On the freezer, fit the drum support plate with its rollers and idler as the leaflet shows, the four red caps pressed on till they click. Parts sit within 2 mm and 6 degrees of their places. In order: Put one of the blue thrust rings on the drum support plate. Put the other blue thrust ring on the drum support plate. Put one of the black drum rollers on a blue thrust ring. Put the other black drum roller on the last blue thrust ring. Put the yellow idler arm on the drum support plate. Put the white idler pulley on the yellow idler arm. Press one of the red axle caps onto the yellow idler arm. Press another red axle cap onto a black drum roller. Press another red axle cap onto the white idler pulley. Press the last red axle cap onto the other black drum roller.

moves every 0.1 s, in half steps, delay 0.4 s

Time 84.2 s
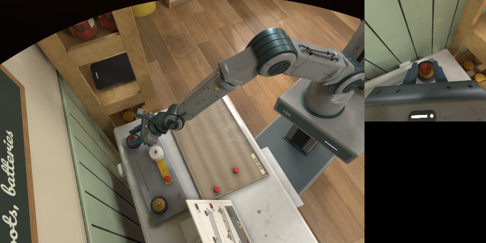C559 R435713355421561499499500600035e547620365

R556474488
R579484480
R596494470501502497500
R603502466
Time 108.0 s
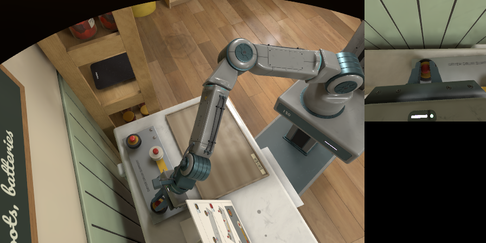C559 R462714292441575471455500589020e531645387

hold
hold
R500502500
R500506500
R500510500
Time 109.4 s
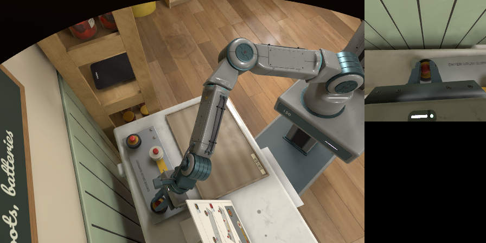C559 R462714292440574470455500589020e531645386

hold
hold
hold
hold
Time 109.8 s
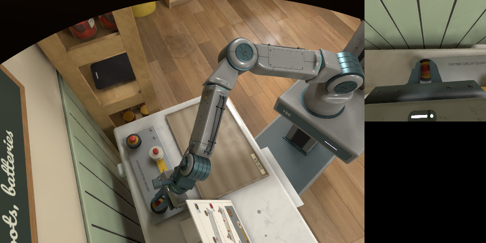C559 R462714292441575471455500589020e531644386

hold
R500502500500500500510
R500502500500500500509
hold
R501496502
R503494503500500500471
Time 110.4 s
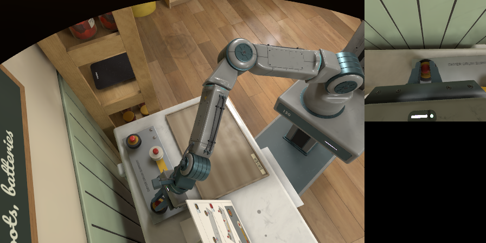C559 R462714292441576471455500589020e531645387

hold
hold
hold
hold
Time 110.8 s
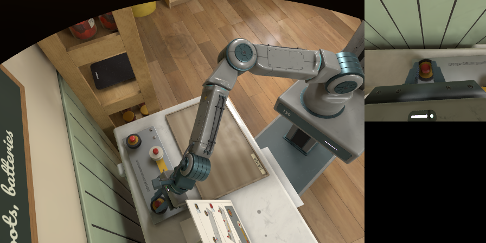C559 R462714292441576471455500589029e531645387

hold
R503504501
R503508501
R501512502
R501514502
R501516502
hold
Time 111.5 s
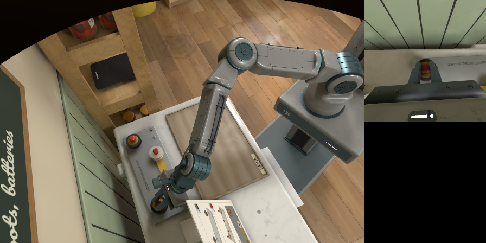C559 R463713292441575471455500589020e531645387

R503514501
hold
hold
R503510501
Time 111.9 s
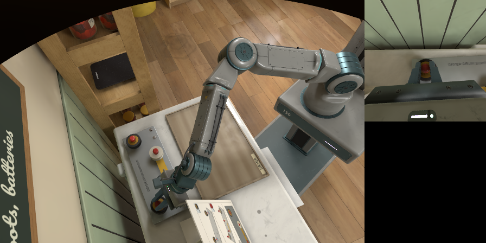C559 R462714292440575470455500589020e531645387

R503506501
R503500501
R503496501
hold
hold
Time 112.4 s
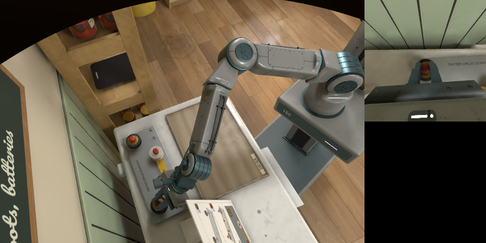C559 R462714292440575470455500589020e531645387

R503496501500500500515
hold
hold
hold
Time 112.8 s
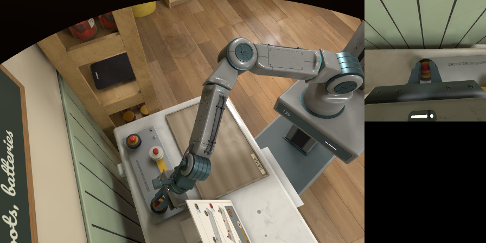C559 R462714292441575471455499589020e531644387

R501492502
R506478504
R521464512500500500503e507478521
R539454522
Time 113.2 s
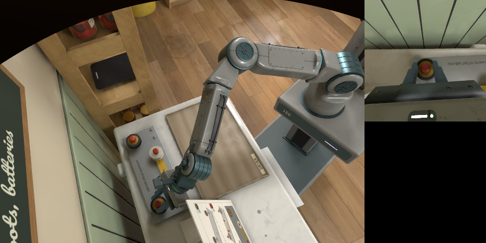C559 R463713293441575471455499589035e531644387

R557448533499500498517
R573446539e530438552
R582448546500500500516e536438556
R583450548e543436555
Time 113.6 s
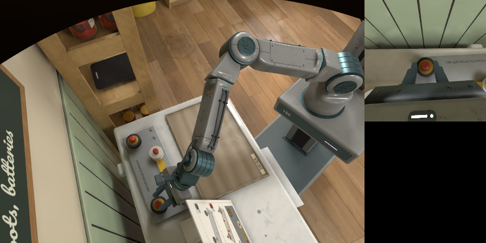C559 R466708294441575471455499589038e532641389

R579446543e546438549
R569438537e549442541
R544438520e539454524
R506442495e518476501
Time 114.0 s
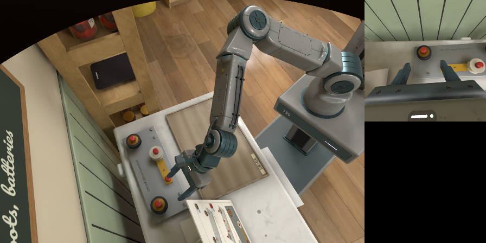C559 R482696304441575471455500589070e538628400

R479458479
R475476478
R483488486
R493494494
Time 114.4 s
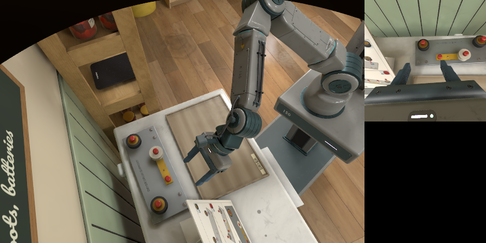C559 R494683310441575471455499589070e548616409

hold
hold
hold
hold
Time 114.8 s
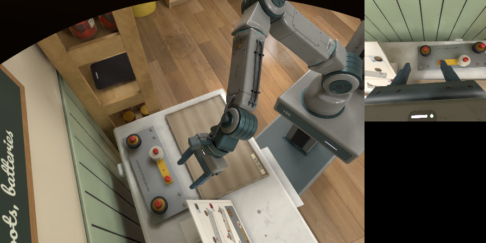C559 R490678306441576471455499589070e548615405

hold
hold
hold
hold
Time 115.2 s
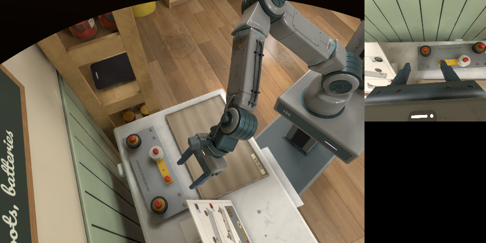C559 R490678306441576471455499589070e548615405

hold
hold
hold
hold
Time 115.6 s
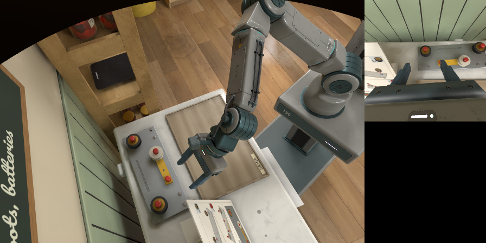C559 R490678306441575471455500589070e548615405

done
